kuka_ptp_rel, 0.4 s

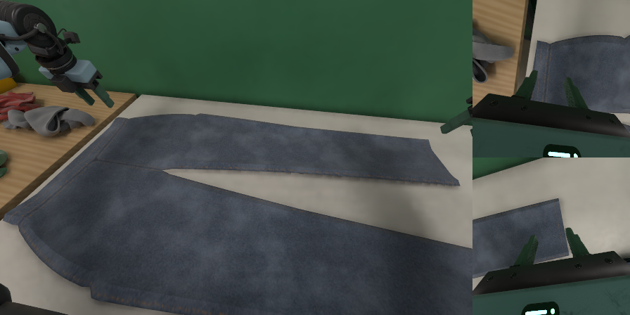R joints 139 52 -104 65 -86 70 13, 688 -461 941, 40 0 -92, 0 -100 0, 56. L joints 142 56 -106 67 -84 76 9, 651 490 945, 32 0 -95, -2 -100 -1, 53. Torso joints 320. Base. Head 10 45. Camera 221 14 1223, 70 12 -71, 17 -98 0

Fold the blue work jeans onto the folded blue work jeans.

R: PTP_REL {A1 -7.41, A2 -5.20, A3 1.48, A4 -9.19, A5 -1.21, A6 -11.48, A7 -2.60}
R: GRIP(49.8)
L: PTP_REL {A1 -7.02, A2 -3.77, A3 1.23, A4 -8.00, A5 0.03, A6 -9.58, A7 -3.43}
